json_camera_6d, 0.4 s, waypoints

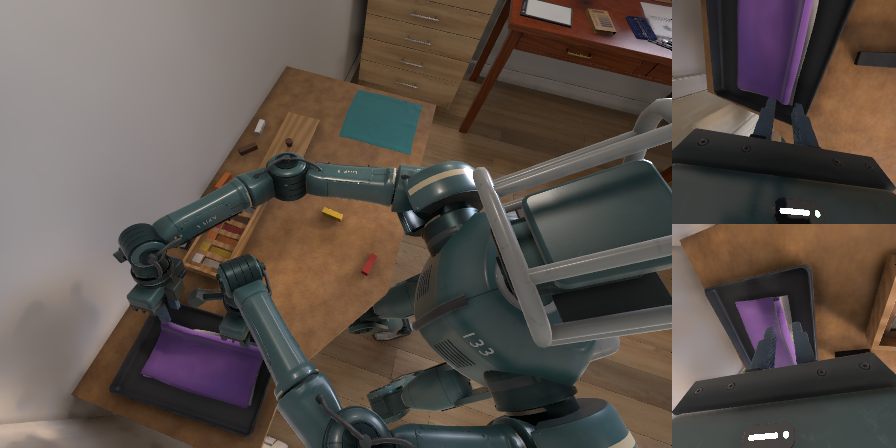R -365 190 698, -13 73 67, 21 -64 74, 24. L -186 236 676, -12 72 68, 23 -65 73, 24. Base. Camera 808, 5 -48 -88
{"right": {"position": [-0.365, 0.190, 0.698], "rotation": [-0.968, -0.239, 0.074, 0.214, -0.639, 0.739], "gripper": 0.024}, "left": {"position": [-0.186, 0.236, 0.676], "rotation": [-0.966, -0.243, 0.082, 0.225, -0.651, 0.725], "gripper": 0.024}, "base": [0.000, 0.000, 0.000]}

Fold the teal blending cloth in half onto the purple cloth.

{"right": {"position": [-0.364, 0.185, 0.683], "rotation": [-0.968, -0.239, 0.073, 0.221, -0.682, 0.697], "gripper": 0.024}, "left": {"position": [-0.185, 0.231, 0.663], "rotation": [-0.966, -0.244, 0.081, 0.230, -0.679, 0.697], "gripper": 0.024}, "base": [0.000, 0.000, 0.000]}
